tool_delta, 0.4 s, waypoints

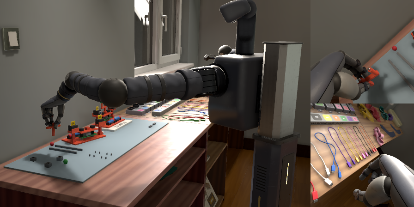R 378 340 2174, 9 100 2, -9 -1 100, 13, tips 15 27 124, 15 66 126, 7 44 74, -10 40 66, -22 39 60. L -407 411 1468, -7 99 -9, 89 3 -45, 4, tips 15 -37 124, 24 -56 125, 6 -55 125, -10 -43 56, -22 -42 51. Base. Camera 551, 0 21 98, 100 -2 0

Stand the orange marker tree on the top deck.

R500500500500500500499t500500500i500500500m500500500r500500500l500500500 L604525472500506513496t503477490i498510496m499511495r500500500l501500501
